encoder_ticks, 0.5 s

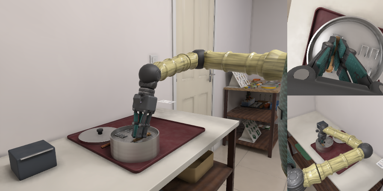R joints 98 33 81 115 91 65 9, 649 55 95, 9 29 -95, 96 -29 0, 9. Torso joints 587. Base. Camera 325 672 361, 43 -89 -17, -90 -43 -4
3163,2428,2969,3362,3087,2793,2147,9,587,0,0,2048

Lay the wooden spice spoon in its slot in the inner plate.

3159,2428,2964,3362,3081,2788,2148,24,587,0,0,2048
